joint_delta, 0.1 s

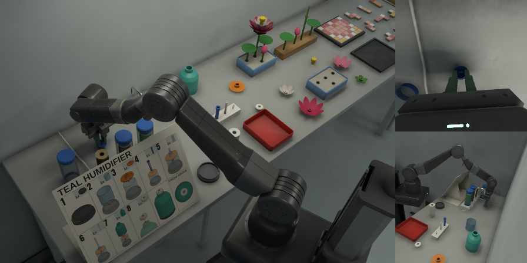R joints -5 67 48 0 65 -161, 745 0 30, 0 0 -100, -24 -97 0, 16. Torso joints 455. Base. Camera -10 719 1251, 30 -59 -75, -86 -51 6

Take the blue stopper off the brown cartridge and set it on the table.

R500503501500497500520
